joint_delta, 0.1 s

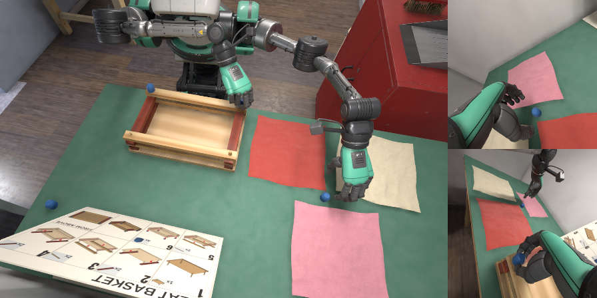R joints 146 2 -88 88 90 -68 56, 501 207 909, 0 4 -100, 79 61 3, 18, tips 14 30 124, 24 65 125, 6 61 125, -10 42 60, -22 40 55. L joints 135 48 -89 43 82 -72 10, 753 487 896, 0 0 -100, -97 -26 0, 60, tips 15 -9 124, 21 -84 126, 4 -84 125, -13 -85 122, -28 -87 109. Torso joints 41. Base. Camera 1012 198 1511, -48 -4 -88, -10 99 1

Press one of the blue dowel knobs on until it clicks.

R500499500499500500500485t500505499i500499499m500499499r500500499l500500500 L500500500499500500500500t500500500i500501500m500500500r500500500l500500500 B500500500
